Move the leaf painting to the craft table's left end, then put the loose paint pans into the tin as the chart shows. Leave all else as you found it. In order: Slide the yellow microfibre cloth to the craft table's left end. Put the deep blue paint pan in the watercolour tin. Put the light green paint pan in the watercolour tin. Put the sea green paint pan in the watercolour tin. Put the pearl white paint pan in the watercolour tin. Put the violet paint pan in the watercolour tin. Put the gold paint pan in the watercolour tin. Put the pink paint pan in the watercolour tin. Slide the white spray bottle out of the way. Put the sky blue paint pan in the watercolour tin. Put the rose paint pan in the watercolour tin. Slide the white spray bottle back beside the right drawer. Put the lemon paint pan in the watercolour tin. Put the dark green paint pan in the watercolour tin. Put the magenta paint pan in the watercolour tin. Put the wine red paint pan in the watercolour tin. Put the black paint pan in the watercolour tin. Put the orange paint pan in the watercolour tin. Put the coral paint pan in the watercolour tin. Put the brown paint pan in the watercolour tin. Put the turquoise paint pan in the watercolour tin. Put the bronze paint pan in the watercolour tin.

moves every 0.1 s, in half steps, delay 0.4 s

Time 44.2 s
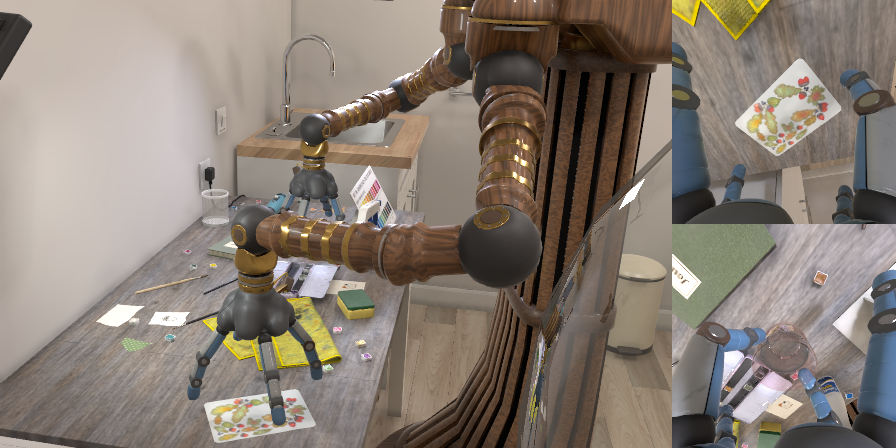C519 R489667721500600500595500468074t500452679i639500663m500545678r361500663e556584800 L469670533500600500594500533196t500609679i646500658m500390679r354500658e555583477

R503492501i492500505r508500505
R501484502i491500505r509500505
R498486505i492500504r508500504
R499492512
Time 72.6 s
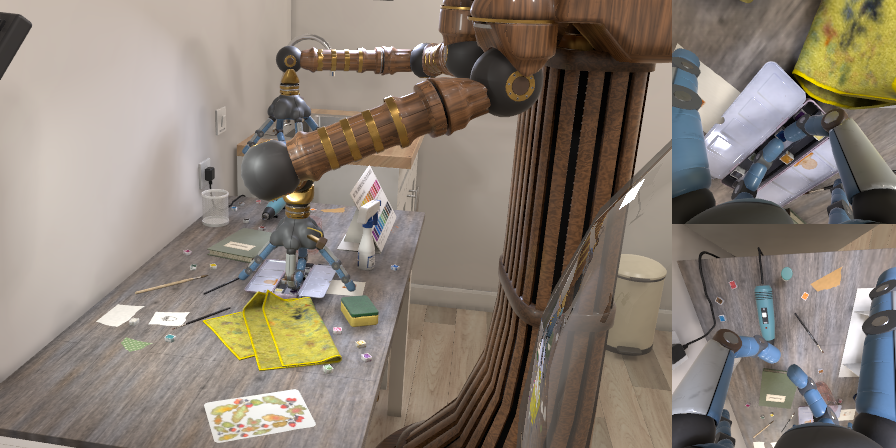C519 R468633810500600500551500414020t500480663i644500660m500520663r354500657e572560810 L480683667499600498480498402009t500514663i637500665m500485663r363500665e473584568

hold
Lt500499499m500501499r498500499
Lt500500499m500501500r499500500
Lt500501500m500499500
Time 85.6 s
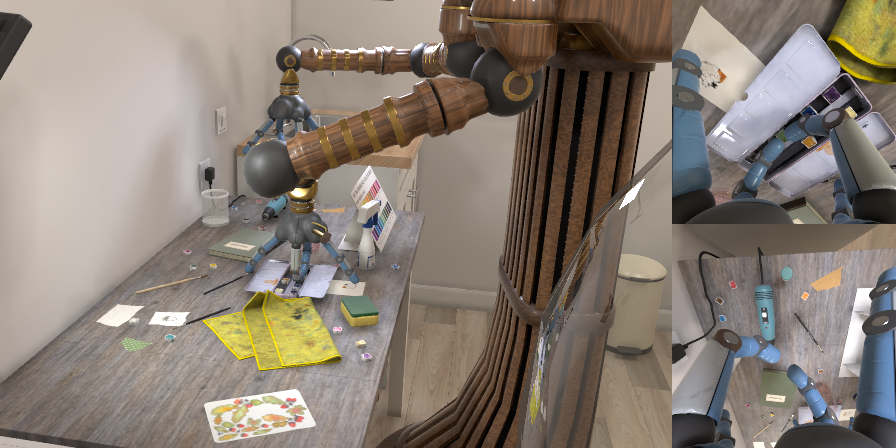C519 R468633810500600500551500414020t500480663i644500660m500520663r354500657e572560810 L483683678500600502481502402010t500515662i636500665m500486663r363500665e473585576

L502496499i506500495r495500496
L502488499i504500497r497500497
L499476494
L486466478500502500500
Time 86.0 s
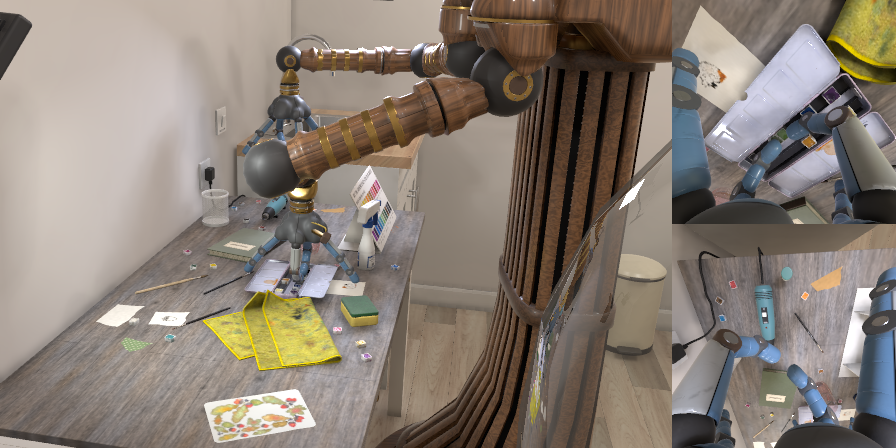C519 R468633810500600500551500414020t500480663i644500660m500520663r354500657e572560810 L483682678500600502481502402019t500519663i639500663m500481663r360500662e473585576

L469464459r499500499
L448468437499504498500e494468446
L437474421499506498500e496464432
L429482413499508498500
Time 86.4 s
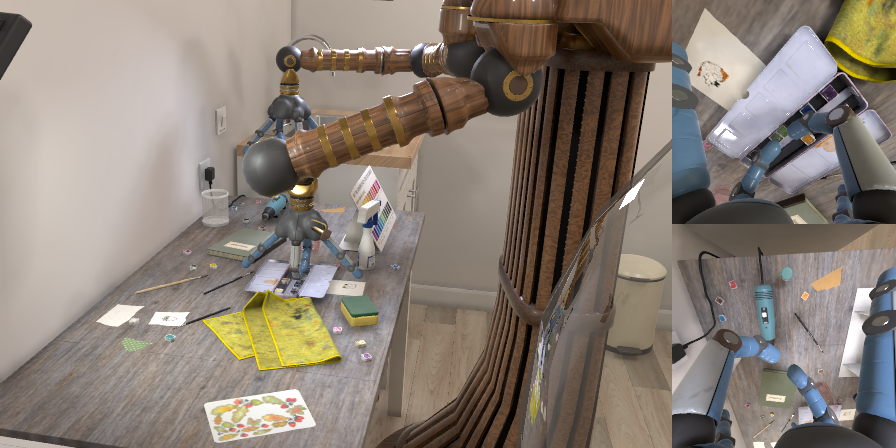C519 R468633810500600500551500414020t500480663i644500660m500520663r354500657e572560810 L483680678500600502481502402021t500520663i646500658m500480663r355500658e473584575

L427492408497510499500
L427496408497510499500
L425498409500508500500e511478441
L425500409500508500500e511476445
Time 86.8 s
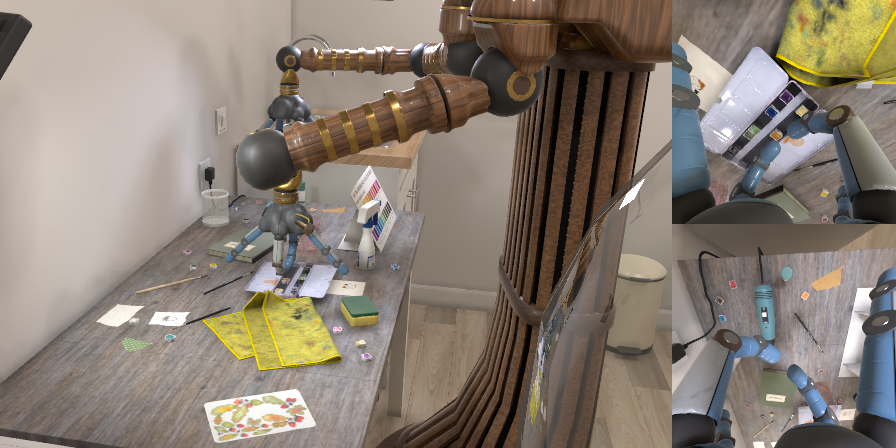C519 R468633810500600500551500414020t500480663i644500660m500520663r354500657e572560810 L472673665501600502477502403021t500520663i646500658m500480663r354500658e472577563

L427498408497510499500
L427498408497510499500
L425498409498510501500
L425498409498510501500e511486467
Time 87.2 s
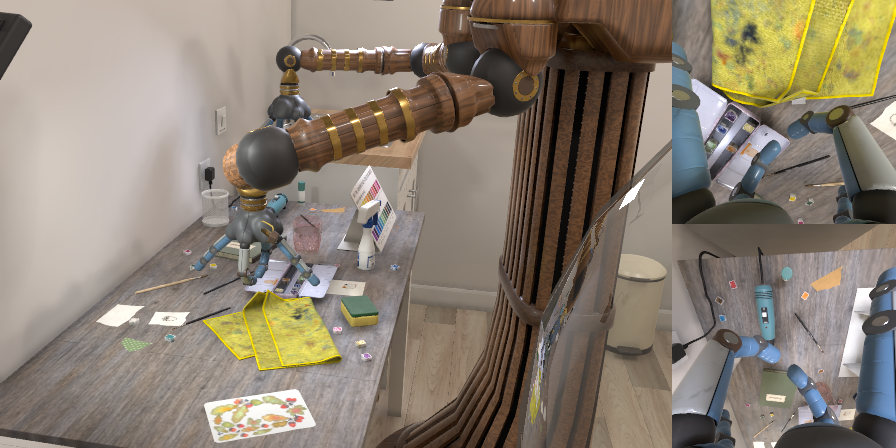C519 R468633810500600500551500414020t500480663i644500660m500520663r354500657e573560810 L455672646502600501470502405021t500520663i646500658m500480663r354500657e474572546

L427498408498508501500e508484474
L430498411500506500500e508492479
L435498417500506500500e506496484
L446498432498504501500e503498492
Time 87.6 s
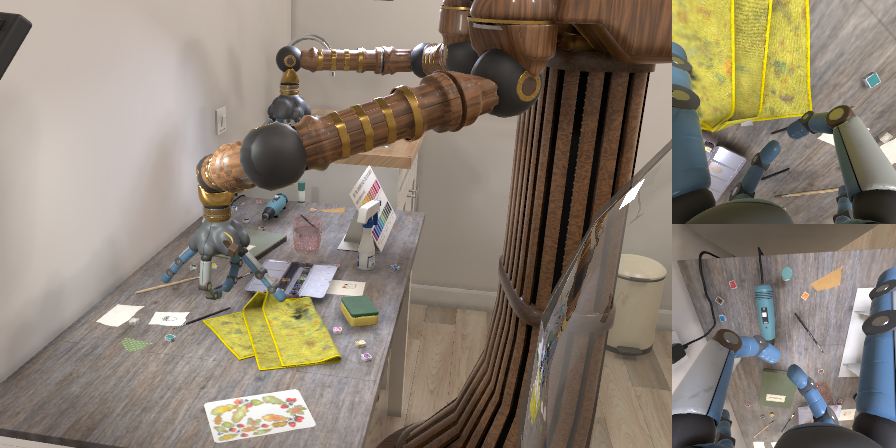C519 R468633810500600500551500414020t500480663i644500660m500520663r354500657e573560810 L438672626503600500462501407021t500520663i646500658m500480663r354500657e477569535

L460498448498502501500
L478498470
hold
hold
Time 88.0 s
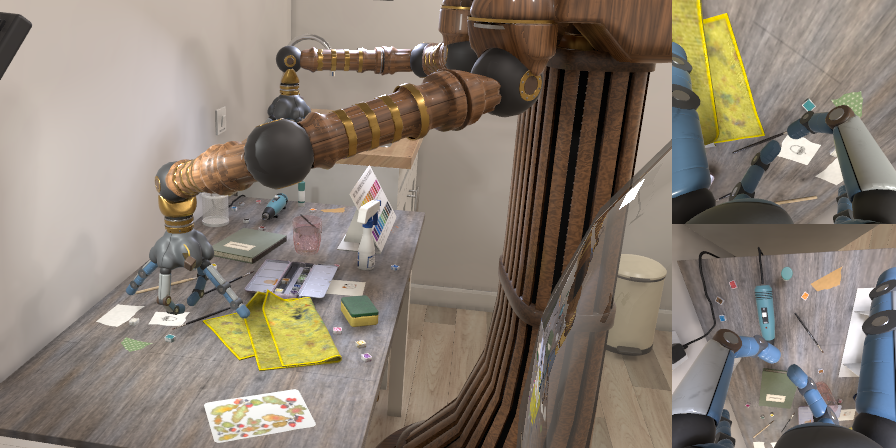C519 R468633810500600500551500414020t500480663i644500660m500520663r354500657e573560810 L422672606504600499457501410021t500520663i646500658m500480663r354500657e480566529

hold
hold
L501500497
hold
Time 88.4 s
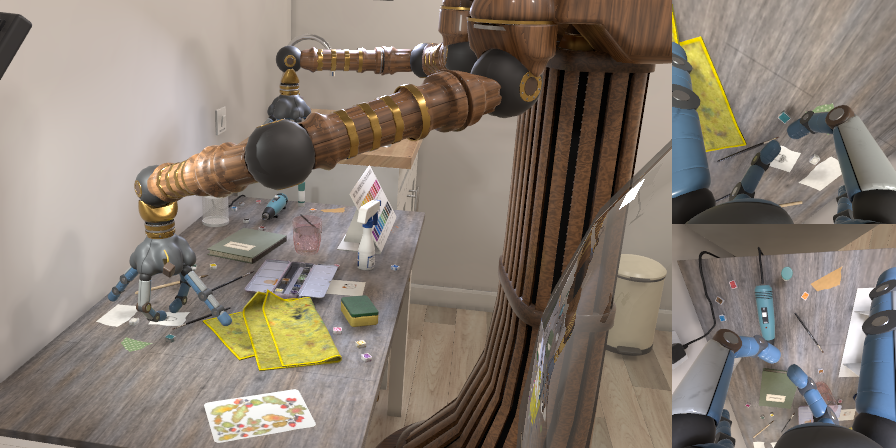C519 R468633810500600500551500414020t500480663i644500660m500520663r354500657e573560810 L416672600504600499456500410021t500520663i646500658m500480663r354500657e480566528

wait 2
L503516497
L503534492500502500500
L505542491e500522511
L503540492501502502500e500520511
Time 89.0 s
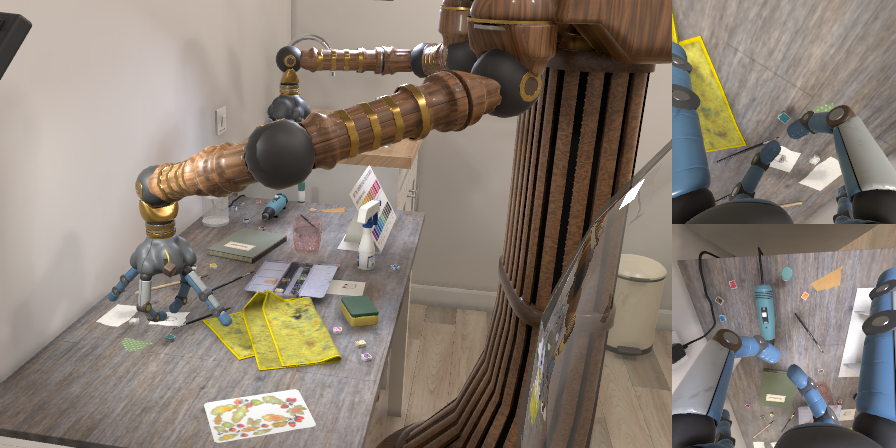C519 R468633810500600500551500414020t500480663i644500660m500520663r354500657e573560810 L416672600503600498456500410021t500520663i646500658m500480663r354500657e480566528

L502532495
L504524498
L502512499
hold
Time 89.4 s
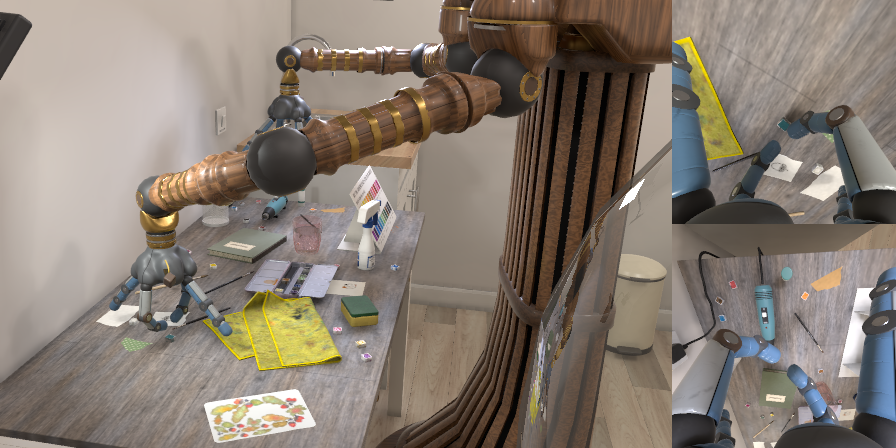C519 R468633810500600500551500414020t500480663i644500660m500520663r354500657e573560810 L416679598504600498455500411021t500520663i646500658m500480663r354500657e480570529

hold
hold
Lt500495500m500505500
hold
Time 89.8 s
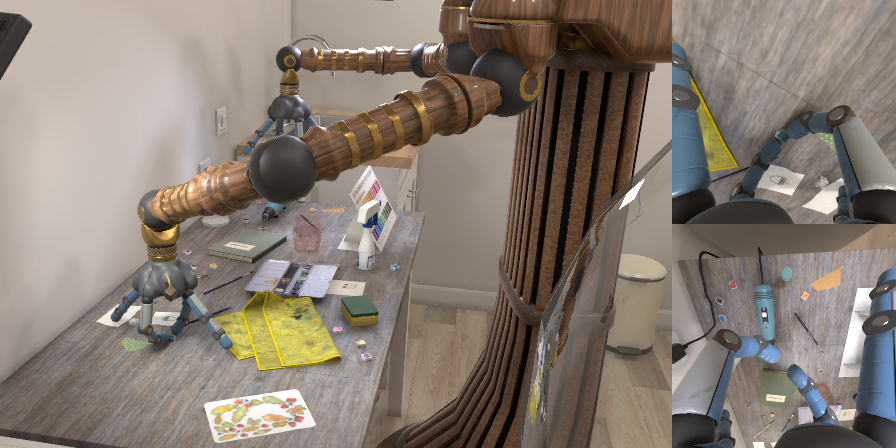C519 R468633810500600500551500414020t500480663i644500660m500520663r354500657e573560810 L416684598503600498455500411021t500520663i646500658m500480663r354500657e481573530

Lt500495500m500506500
Lt500495500m500506500
Lt500495500m500506500
Lt500499499m500502498
Lt500499497i498500502m500503496r503500503
Li497500503r505500504
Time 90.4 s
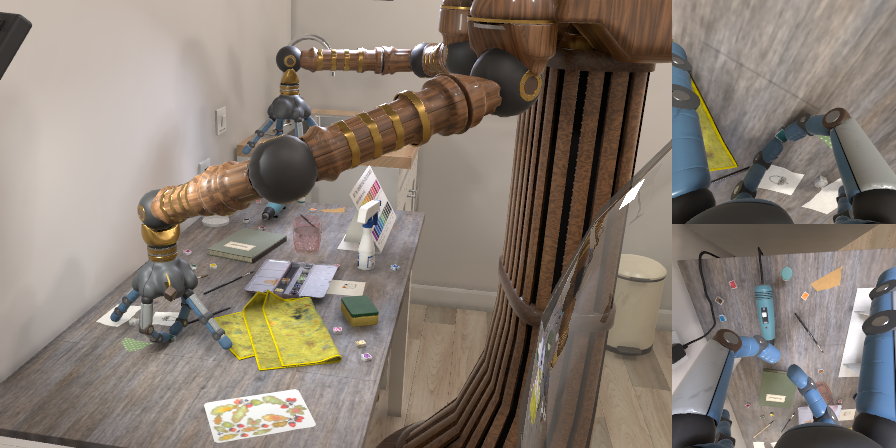C519 R468633810500600500551500414020t500480663i644500660m500520663r354500657e573560810 L416684598503600498455500411012t500516663i646500658m500484663r354500657e481573530

Lt500498498i496500503r506500505
Li497500503r506500505
hold
Li496500503m500502499
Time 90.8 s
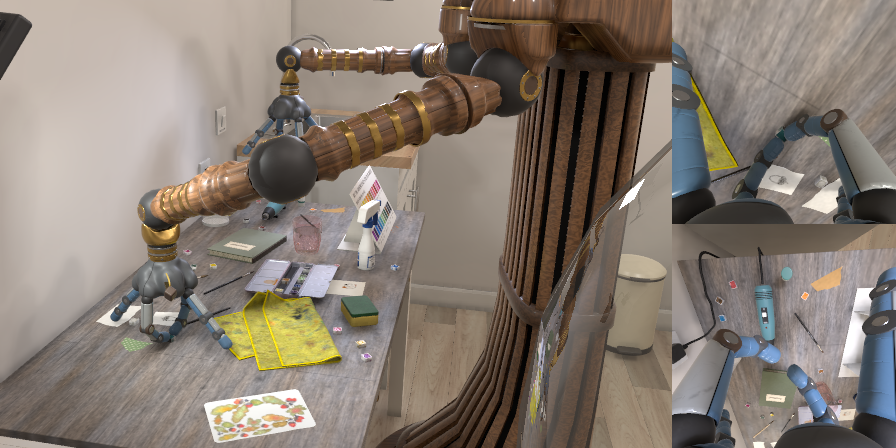C519 R468633810500600500551500414020t500480663i644500660m500520663r354500657e573560810 L416684598503600498455500411009t500514664i646500658m500486664r355500658e481573530

Li498500502r502500501
L501494497
L501482497i498500501m500503498
L511468510i501500499
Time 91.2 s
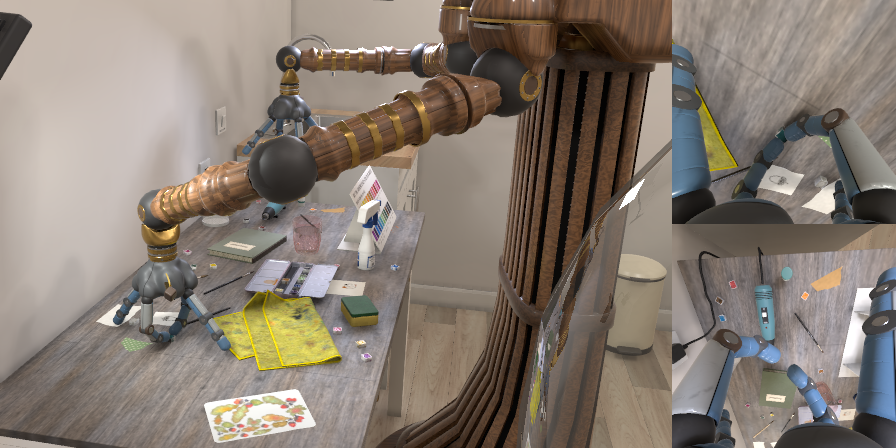C519 R468633810500600500551500414020t500480663i644500660m500520663r354500657e573560810 L416684598503600498455500411009t500515663i642500661m500486663r362500664e481573530

L526460530502498499500i500500499
L547466556502494499500i498500501e492486508
L566482580504492500500e488496518
L577492595504492500500e488508527
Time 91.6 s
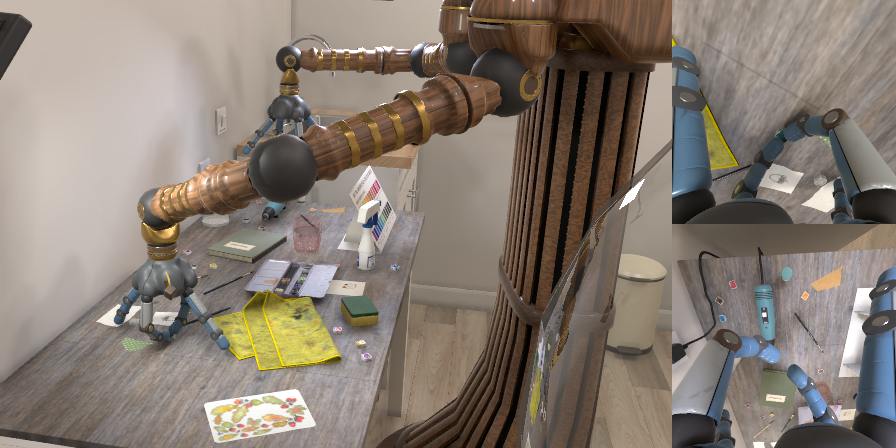C519 R468633810500600500551500414020t500480663i644500660m500520663r354500657e573560810 L416683598503600498455500411009t500514663i639500664m500486664r364500665e481572529

L580498598506490499500e489518533
L581500600506488499500e488522538
L583500599506488499500e488526542
L583498599508488499500e489528544
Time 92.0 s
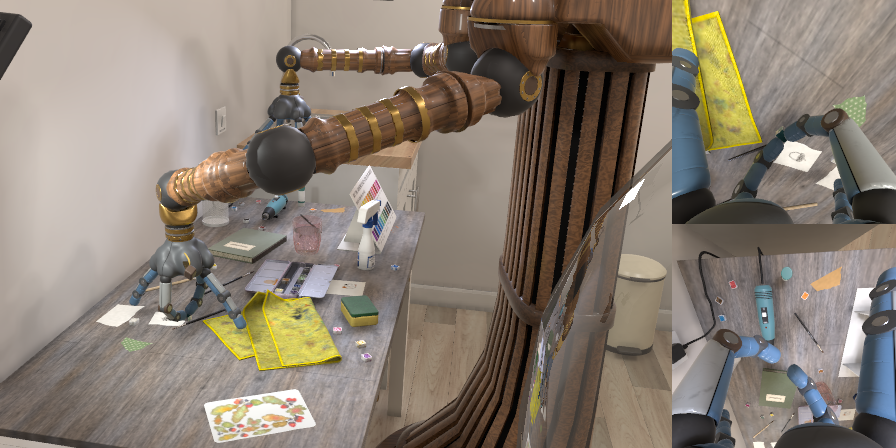C519 R468633810500600500551500414020t500480663i644500660m500520663r354500657e573560810 L426676610502600500458501409009t500514663i637500664m500486664r364500665e480569529

L581498600509488500500e488526551
L581500600507488501500
L581498600507490501500
L580498596506490499500
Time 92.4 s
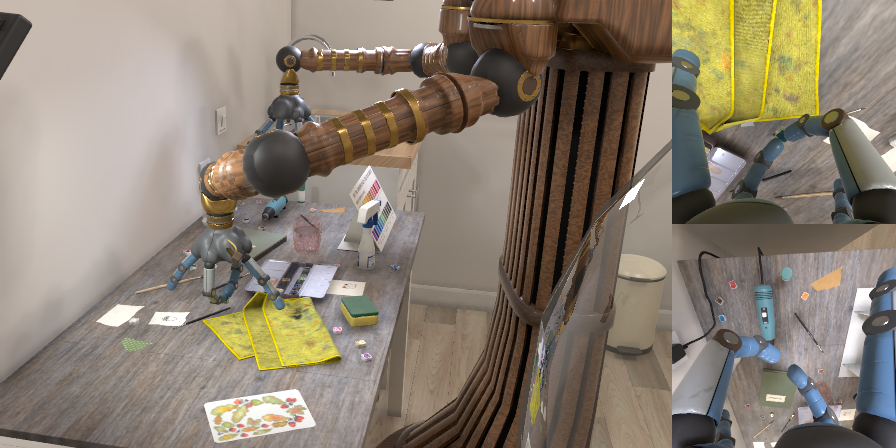C519 R468633810500600500551500414020t500480663i644500660m500520663r354500657e573560810 L441676630502600504465504406009t500514663i637500665m500486664r364500665e478573537

L574500590504492500500e490526572
L564500577504494500500e491520565
L550498559
L531498536503498501500
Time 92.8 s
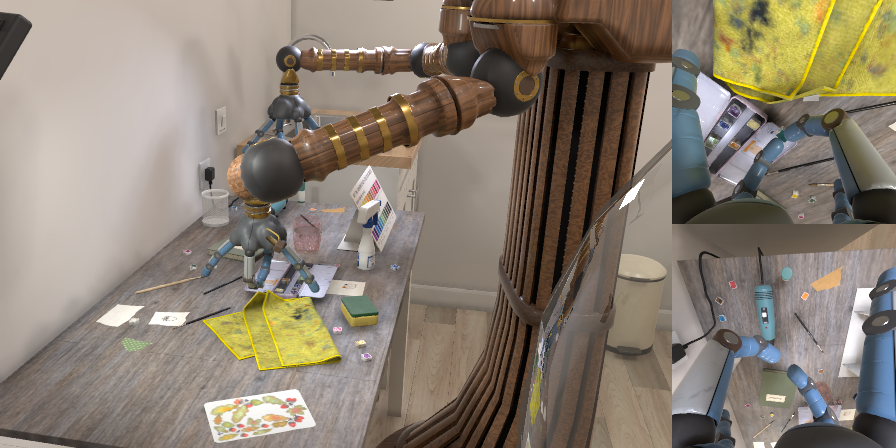C519 R468633810500600500551500414020t500480663i644500660m500520663r354500657e572560810 L461676655501600509475509404009t500514663i636500665m500486664r364500665e475579548

L515498513
hold
hold
hold
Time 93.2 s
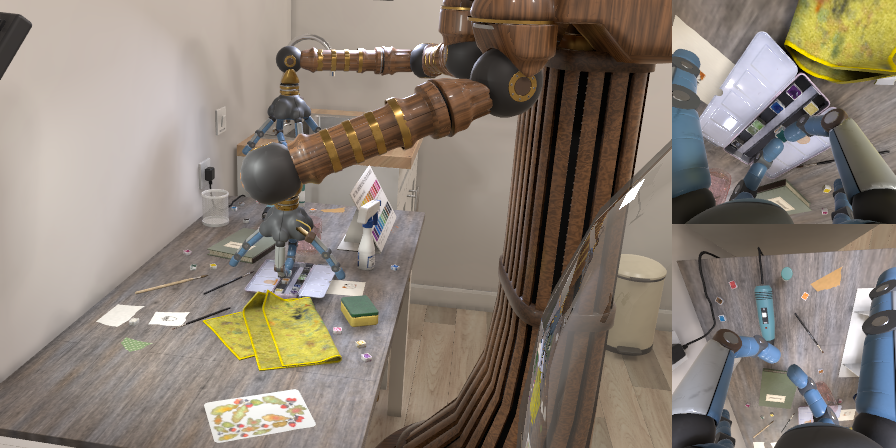C519 R468633810500600500551500414020t500480663i644500660m500520663r354500657e572560810 L474676671500599512480511403009t500514663i636500665m500486664r364500665e474584562

hold
hold
hold
L520512496503500503500
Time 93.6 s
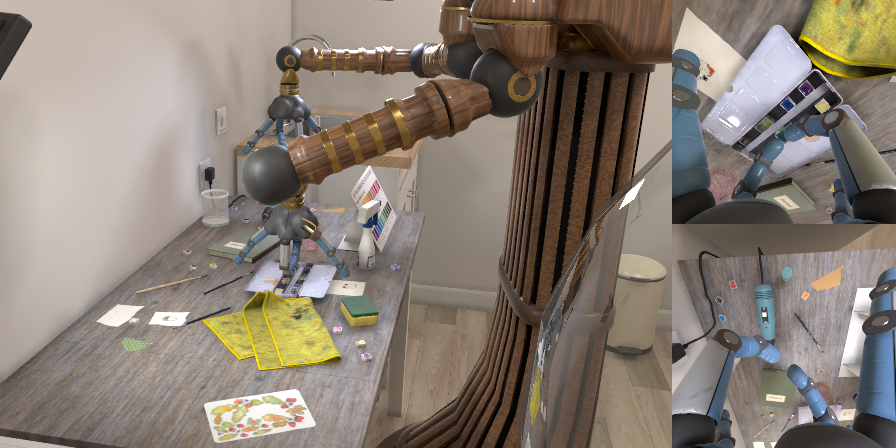C519 R468633810500600500551500414020t500480663i644500660m500520663r354500657e572560810 L477676674500599512481512403009t500514663i636500665m500486664r364500665e474584563

L534526494504500505500
L528524494503500503500
L511514495
L501508497
L502506499
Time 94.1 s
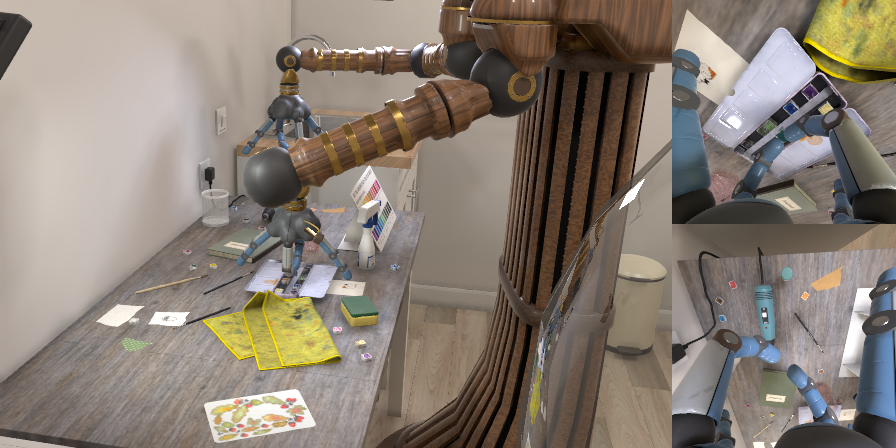C519 R468633810500600500551500414020t500480663i644500660m500520663r354500657e572560810 L480678674499599514480513403009t500514663i636500665m500486664r364500665e475585563

L505504498
L507500497
L507498497
hold
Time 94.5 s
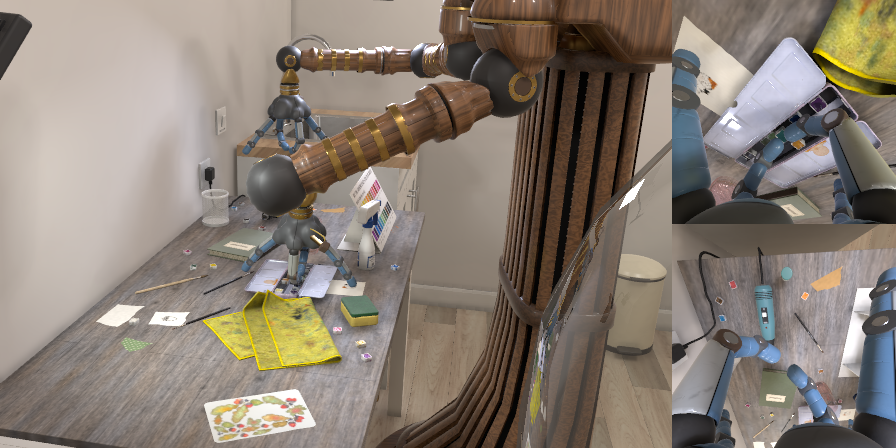C519 R468633810500600500551500414020t500480663i644500660m500520663r354500657e572560810 L481681674498599515480514403009t500514663i636500665m500486664r364500665e476589562

L502500499
L502502499
L500502500493500499500
L500500500488500497500
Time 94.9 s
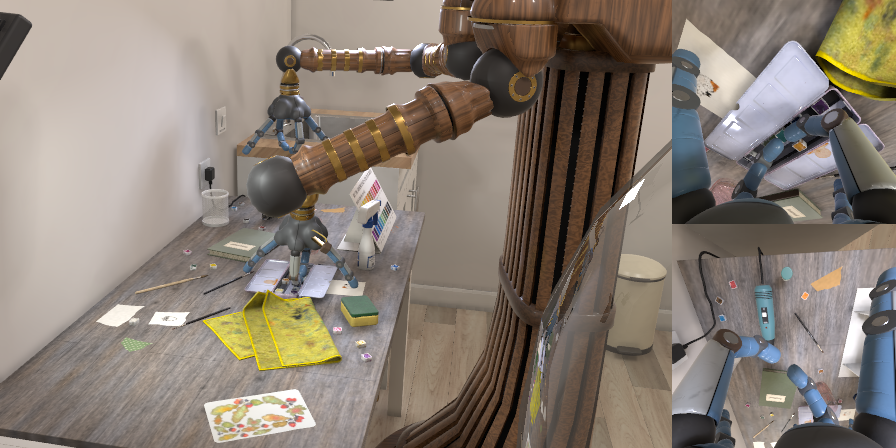C519 R468633810500600500551500414020t500480663i644500660m500520663r354500657e572560810 L482682673498599515480514403009t500514663i636500665m500486664r364500665e476589561

L500498504483500496500e487482550
L499498507484500498500
L500498504488500499500
hold
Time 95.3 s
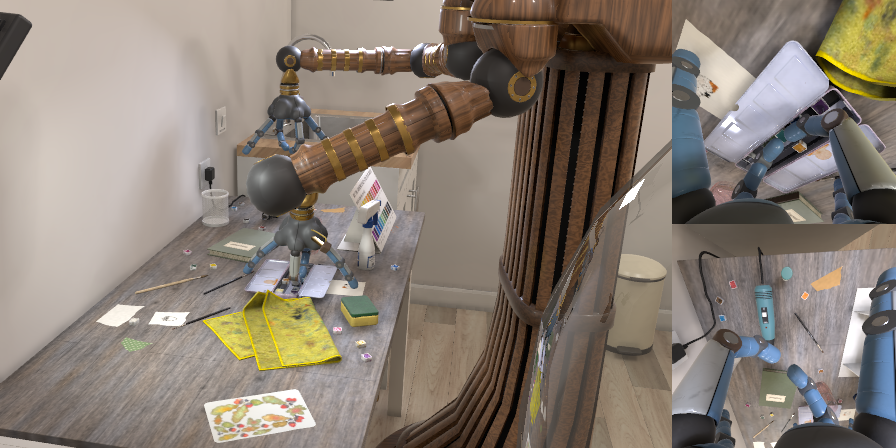C519 R468633810500600500551500414020t500480663i644500660m500520663r354500657e572560810 L482682673498599513480512403009t500514663i636500665m500486664r364500665e476589563

hold
hold
Lt500499499m500502498
Lm500501500
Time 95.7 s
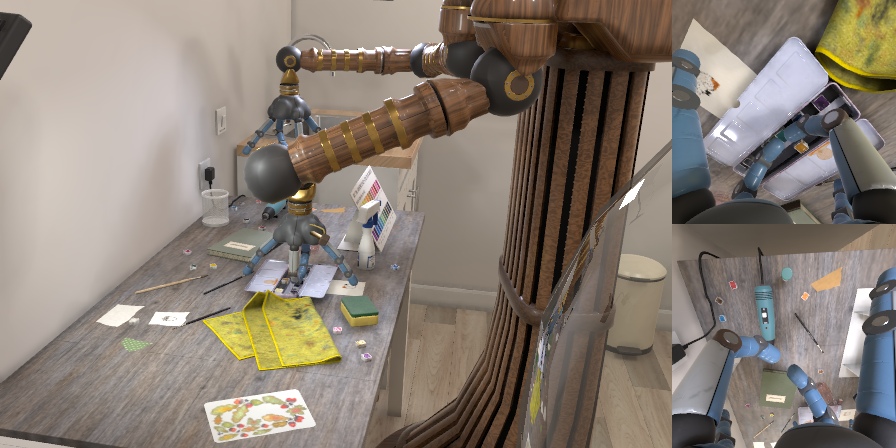C519 R468633810500600500551500414020t500480663i644500660m500520663r354500657e572560810 L482683674501600501481502402009t500514663i636500665m500486664r364500665e474586572

Lt500501500m500499500
Lt500502500m500498500
Lt500503500m500497500
Lt500505500i505500497m500494500r495500497
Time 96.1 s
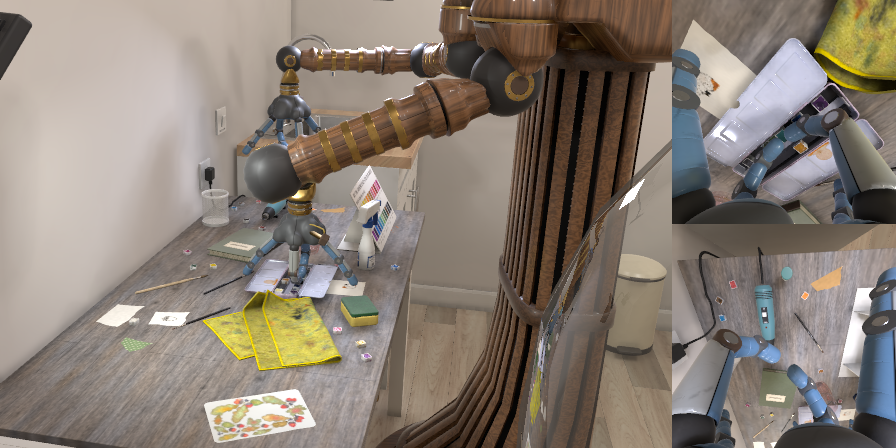C519 R468633810500600500551500414020t500480663i644500660m500520663r354500657e572560810 L482682674501600501481502402009t500514663i636500665m500486663r364500665e474586572

Li507500495m500496500r493500495
Li506500495r494500495
L501496497i503500497r497500497
L501486497i505500496r495500496
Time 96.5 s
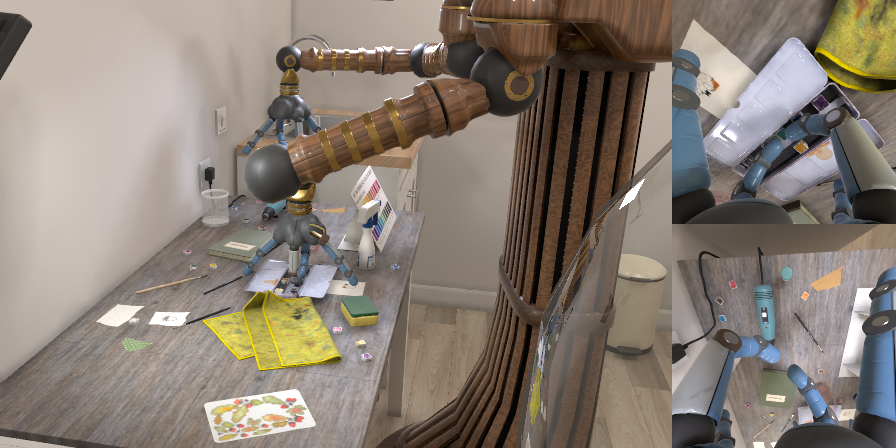C519 R468633810500600500551500414020t500480663i644500660m500520663r354500657e572560810 L482682674501600501481502402014t500517663i637500665m500483664r363500665e474586572

L498474496i503500497r495500496
L485460487501494502500i504500496r495500496
L465452474501484502500m500500499
L437454456500472500500e495474459
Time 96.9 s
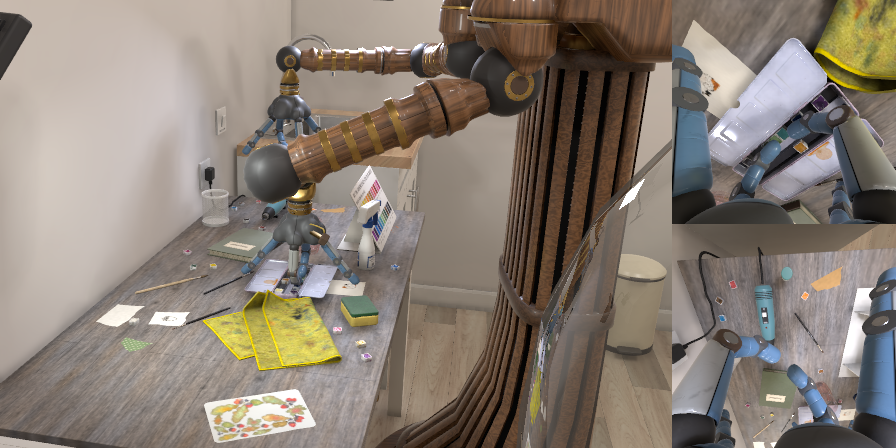C519 R468633810500600500551500414020t500480663i644500660m500520663r354500657e572560810 L482682674501600501481502402021t500520663i641500662m500480663r359500662e474586572

L417464440500462500500e498476451
L405478433500456500500e503486448
L402490432498450501500e508498455
L399496431498446501500e511504460
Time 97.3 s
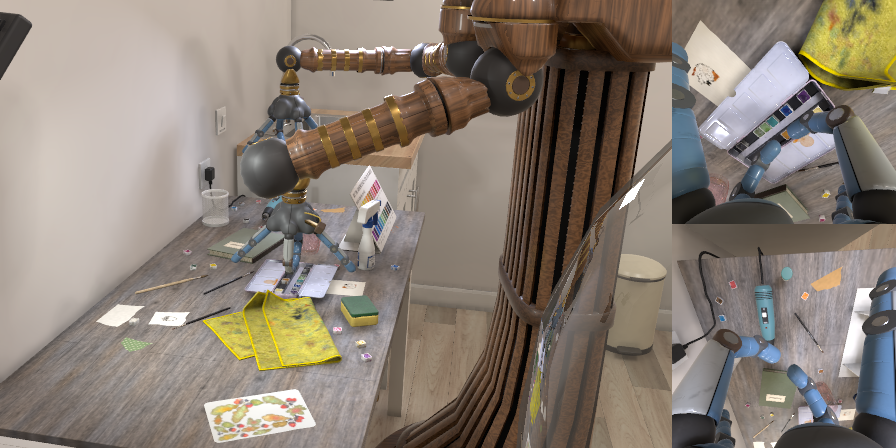C519 R468633810500600500551500414020t500480663i644500660m500520663r354500657e572560810 L476673671500600502489502401020t500520663i645500658m500480663r354500658e473583568

L399498431499442503500e510502467
L399500431499440503500e507500475
L399498431499440503500
L401498430498440501500
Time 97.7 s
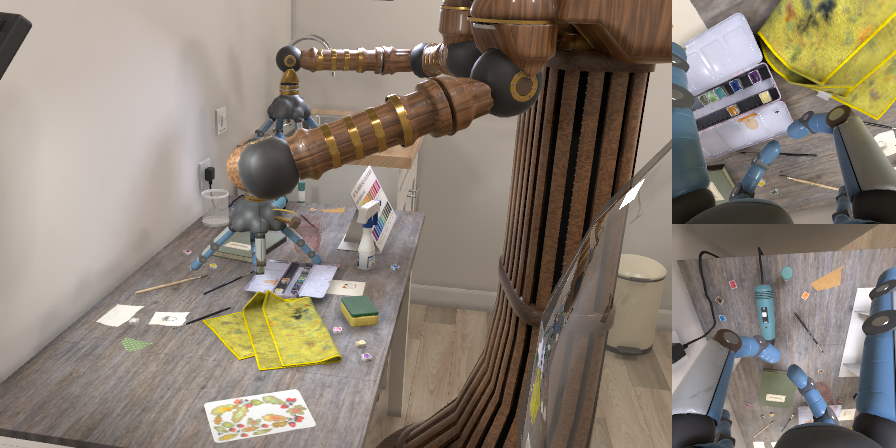C519 R468633810500600500551500414020t500480663i644500660m500520663r354500657e572560810 L457669658499600501520501402020t500520663i646500658m500480663r354500657e474579556

L401498430496442502500e500500500
L400500432497446503500e495494509
L400500432497450503500e495494513
L403502433499456503500e492494521
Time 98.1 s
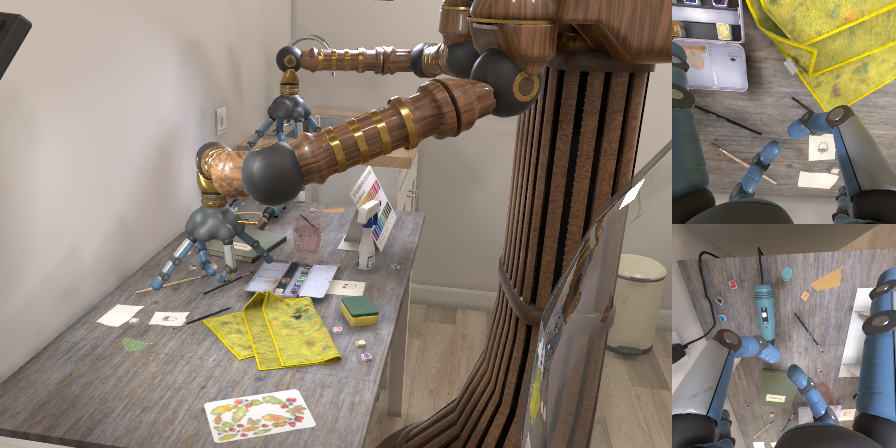C519 R468633810500600500551500414020t500480663i644500660m500520663r354500657e573560810 L431669641499600500566501424020t500520663i646500658m500480663r354500657e476580549

L411508437499462503500
L426510447499472503500
L446510462499482503500
L470504481
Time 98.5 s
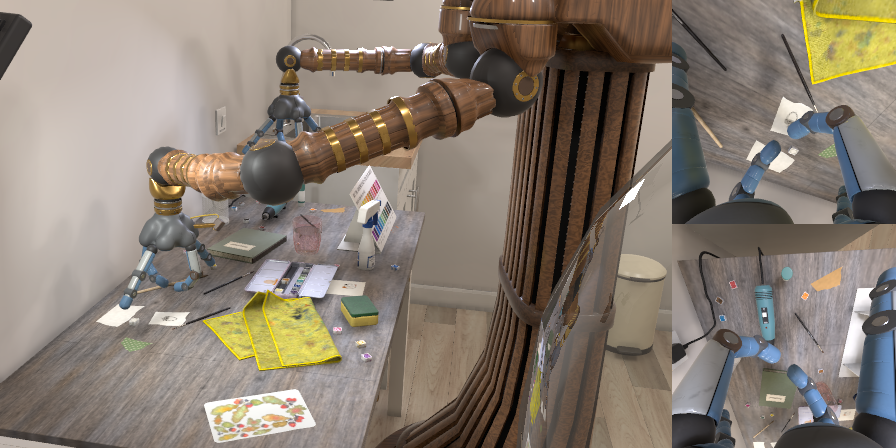C519 R468633810500600500551500414020t500480663i644500660m500520663r354500657e573560810 L409670626500600497590499457020t500520663i646500658m500480663r354500657e475579549

L491500495
hold
L504498498499500503500
hold
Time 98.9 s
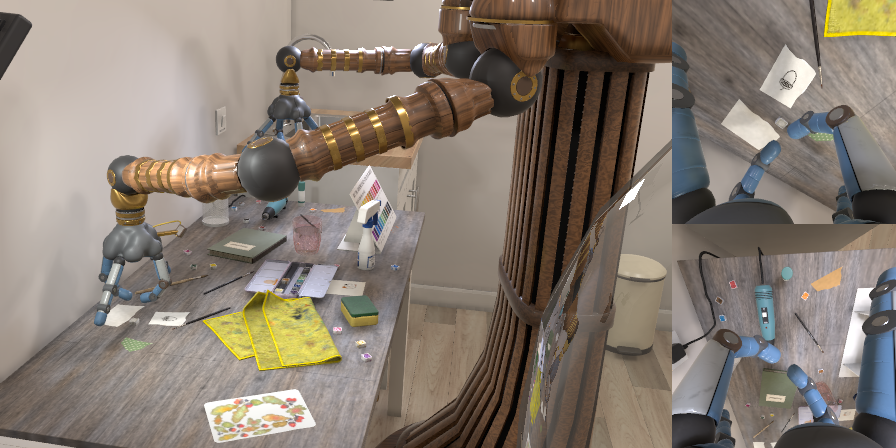C519 R468633810500600500551500414020t500480663i644500660m500520663r354500657e573560810 L394672616501600497597499476020t500520663i646500658m500480663r354500657e474579554

hold
hold
hold
hold
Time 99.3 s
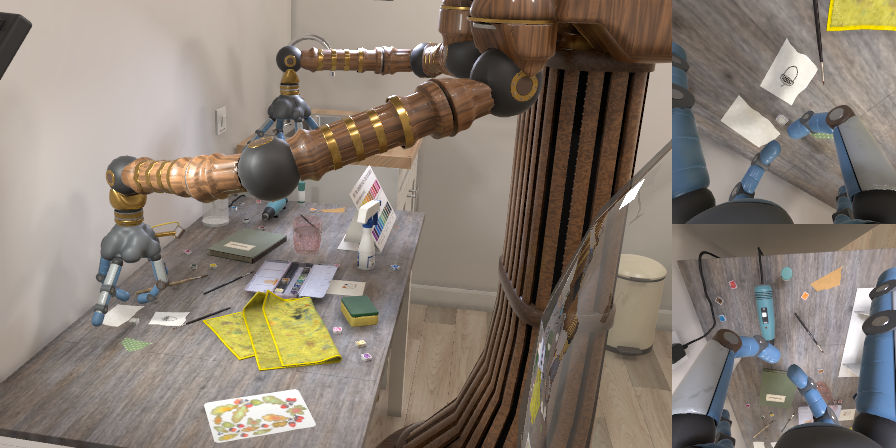C519 R468633810500600500551500414020t500480663i644500660m500520663r354500657e573560810 L393672616499600497597500476020t500520663i646500658m500480663r354500657e474579554

L503498501
hold
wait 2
L501516497500494500500
L500534500500490500500
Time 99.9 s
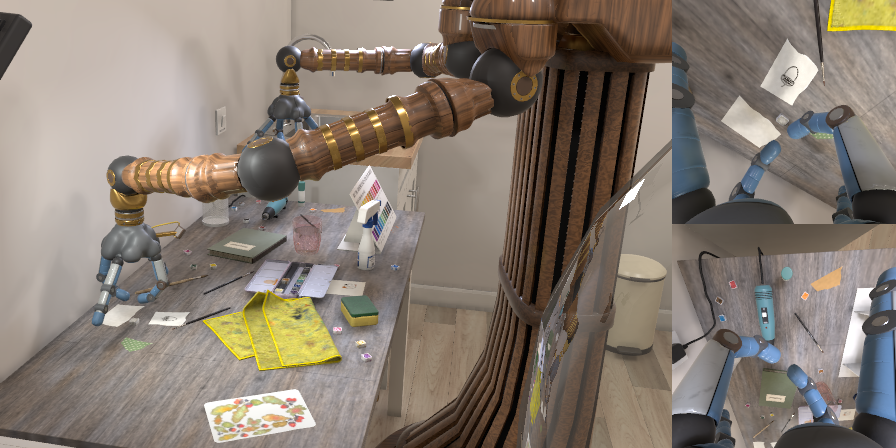C519 R468633810500600500551500414020t500480663i644500660m500520663r354500657e573560810 L393672617499600497597500475020t500520663i646500658m500480663r354500657e474579554

L500542500500490500500
L500540500500490500500
L500532500501494502500e499508522
L502522499e498504516
L501510497e498508516
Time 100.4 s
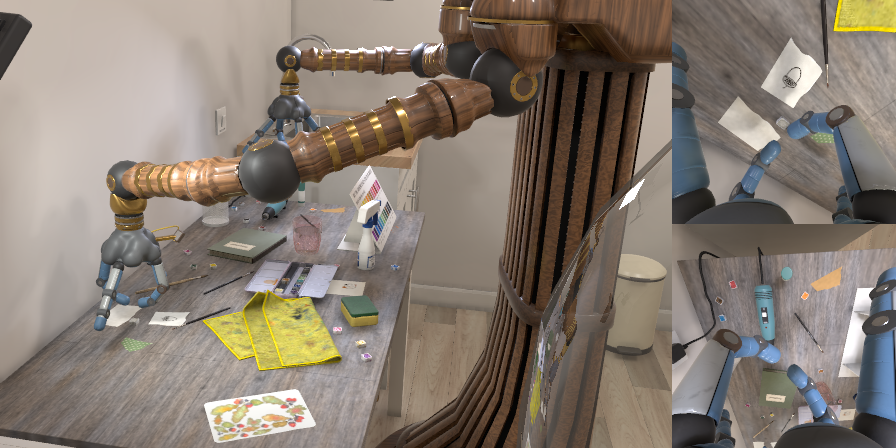C519 R468633810500600500551500414020t500480663i644500660m500520663r354500657e573560810 L393676617500600496598500479020t500520663i646500657m500480663r354500657e474581557

hold
hold
L504498498
hold
